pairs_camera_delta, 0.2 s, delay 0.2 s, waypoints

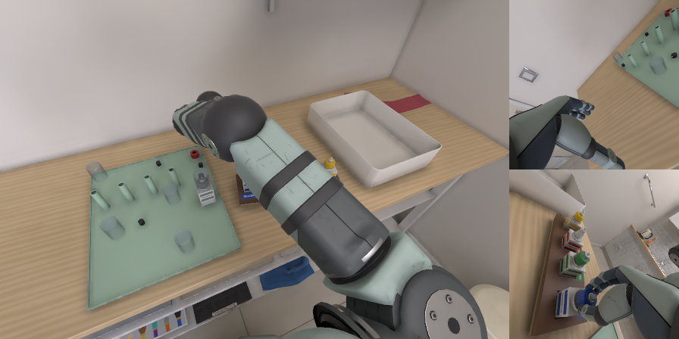R -15 2 659, -1 67 75, 84 41 -36, 21, tips 12 22 104, 20 55 106, 5 55 105, -9 36 47. L -493 199 350, 0 66 75, 54 63 -56, 81, tips 13 10 103, 18 -89 104, 3 -89 105, -11 -90 102. Base. Head -33 48. Camera 598, 0 -66 -75

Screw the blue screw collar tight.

R: position x=+4 y=+0 z=+3 rotation rx=-0.2 ry=-0.3 rz=-0.3 grip=-14 thumb thumb_x=+1 thumb_y=+7 thumb_z=-2 index index_x=-1 index_y=-4 index_z=-1 middle middle_x=+0 middle_y=-3 middle_z=-1 ring ring_x=+0 ring_y=-1 ring_z=+0 | L: position x=+0 y=+0 z=+0 | base forward=+0 left=+1 turn_left=+0.0 | head pan=+0.2 tilt=+0.0
